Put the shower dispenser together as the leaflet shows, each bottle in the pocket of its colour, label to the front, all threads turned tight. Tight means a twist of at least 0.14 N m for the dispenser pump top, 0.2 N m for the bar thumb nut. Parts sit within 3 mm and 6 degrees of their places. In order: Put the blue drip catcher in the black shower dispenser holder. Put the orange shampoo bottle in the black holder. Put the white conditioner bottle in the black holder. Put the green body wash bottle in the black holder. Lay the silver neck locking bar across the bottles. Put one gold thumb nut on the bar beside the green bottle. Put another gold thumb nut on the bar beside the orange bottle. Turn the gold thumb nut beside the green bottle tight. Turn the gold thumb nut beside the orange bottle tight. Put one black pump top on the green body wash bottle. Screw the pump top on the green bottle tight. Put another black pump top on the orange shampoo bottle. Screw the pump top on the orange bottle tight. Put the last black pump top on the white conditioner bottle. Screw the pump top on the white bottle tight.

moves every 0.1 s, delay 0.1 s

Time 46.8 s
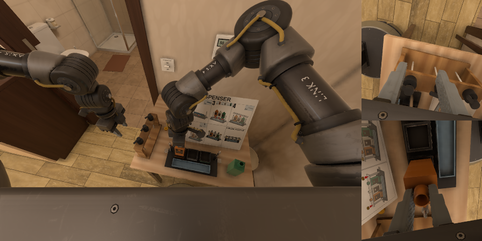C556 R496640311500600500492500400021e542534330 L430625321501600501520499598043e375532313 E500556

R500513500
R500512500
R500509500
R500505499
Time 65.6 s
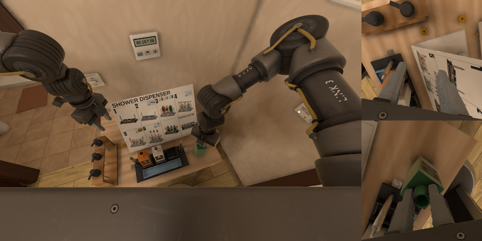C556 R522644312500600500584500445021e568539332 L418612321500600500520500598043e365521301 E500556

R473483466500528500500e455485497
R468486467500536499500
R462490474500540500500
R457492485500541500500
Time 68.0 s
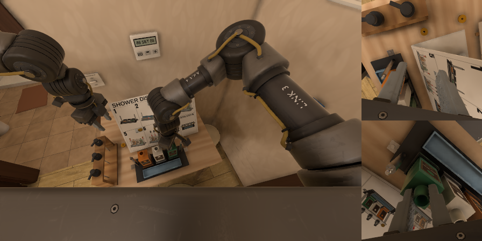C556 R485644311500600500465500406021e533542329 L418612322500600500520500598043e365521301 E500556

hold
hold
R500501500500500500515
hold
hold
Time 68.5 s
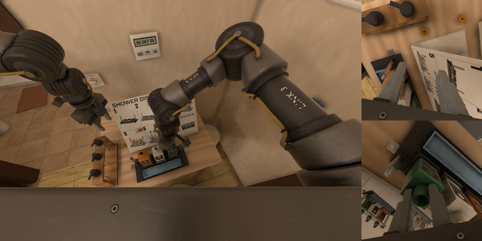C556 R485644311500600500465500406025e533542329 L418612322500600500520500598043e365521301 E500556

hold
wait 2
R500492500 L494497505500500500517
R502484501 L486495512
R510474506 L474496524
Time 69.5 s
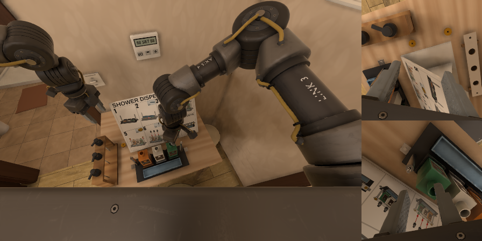C556 R492633315500600501464501407036e542533330 L406612334500600500520500598060e362524298 E500556

R550492532 L483529549
R550494532 L495536546
R550494532e551491497 L504540544
R549494532e547490494 L514543540
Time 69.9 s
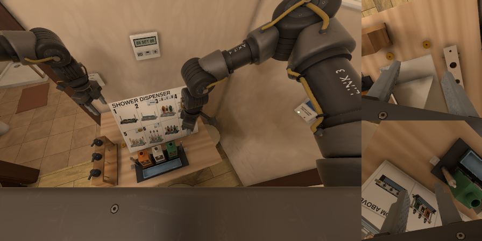C556 R511630327500600500465500406036e563529331 L398623352500600499520501598060e367530306 E500556

R550494532 L522545536
R549495531 L529545531501497500500
R550494531 L533544528501493500500
R549494531 L537544526501488500500
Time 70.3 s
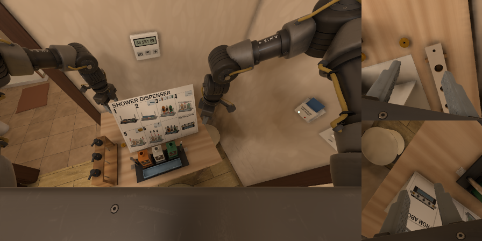C556 R532627341500600500465500406036e585526327 L406642368500600499518501598060e385544321 E500556

R546494529 L539544523501483500500
R536495523 L540543520501476500500
R525497516 L539540518501472500500
R512498508 L529528512501474500500
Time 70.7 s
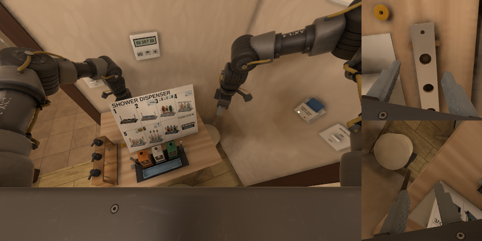C556 R547625350500600500465500407036e594525324 L418657376500600499497501600060e397555327 E500556

L517517506501479500500
R500499500 L506506502501488500500
hold
L501500500500499500500
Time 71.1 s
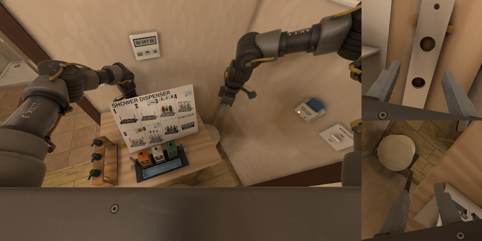C556 R551625352500600500465500406036e596525323 L426665379500600500469500595060e407564330 E500556

hold
hold
hold
L500505501
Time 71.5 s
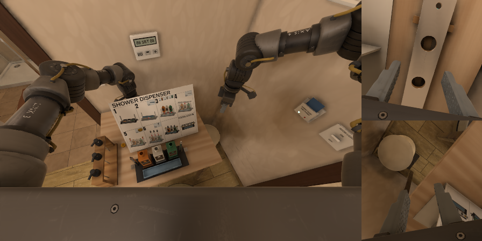C556 R551625352500600500465500406036e595525323 L427665379500600500468500595060e407564330 E500556

L499511501
L500517501
L500519501
L501515501
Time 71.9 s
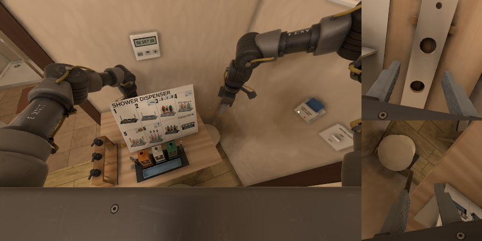C556 R551625352500600500465500406036e596525323 L427669380500600499468500595060e410568330 E500556

L500509500
L500503500
hold
hold
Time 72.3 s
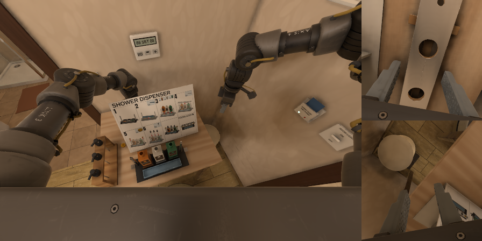C556 R551625352500600500465500406036e596525323 L427673380500600500468500595060e411570330 E500556

L500500500500500500460
L500499500500500500460
L500499500500500500460
L500499500500500500460
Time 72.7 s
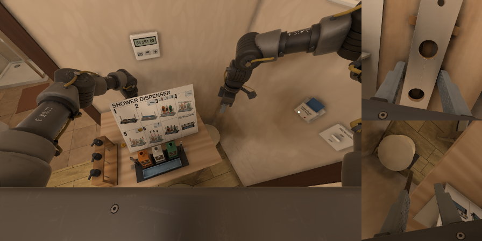C556 R551625352500600500465500406036e596525323 L427673380500600500468500595042e411570329 E500556

L500500500500500500490
L500500500500500500490
L500500500500500500490
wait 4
L500492499
L500483499
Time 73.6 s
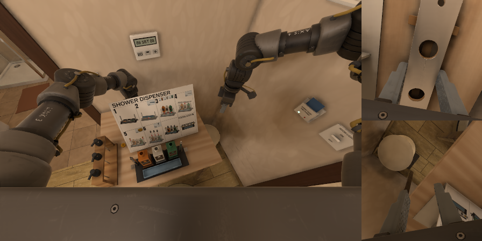C556 R551625352500600500465500406036e596525323 L426673380500600499468500595041e412570330 E500556

L500467500
L500453500
L500443500
L500440500
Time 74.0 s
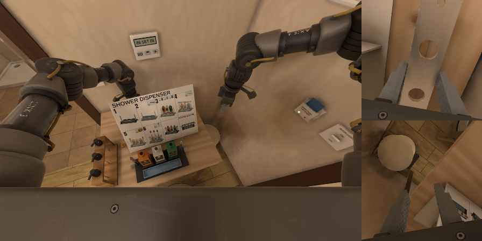C556 R551625352500600500465500406036e596525323 L427656380499600500469500595041e405558330 E500556

L500439500
L501439500
L501439498
L502440495e494455493
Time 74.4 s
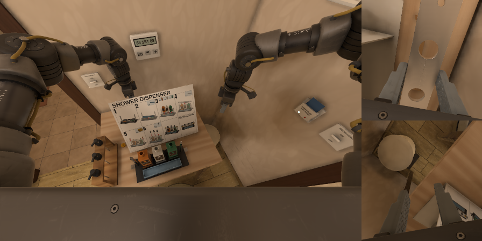C556 R551625352500600500465500406036e596525323 L427636380500600500469500595041e401546329 E500556

L505441489e494454491
L508443482500500500500e493450487
L512448473e489455484
L515455465e488456481
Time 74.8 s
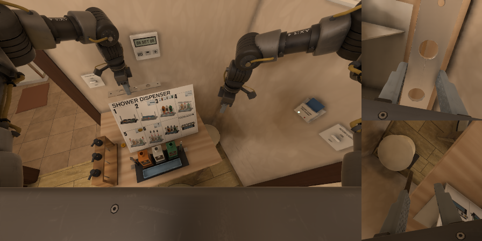C556 R551625352500600500465500406036e596525323 L429611373500600501468499595041e397524324 E500556

L519465457e487466482
L521476451e488470482
L523487447e491476485
L524496446e493484489
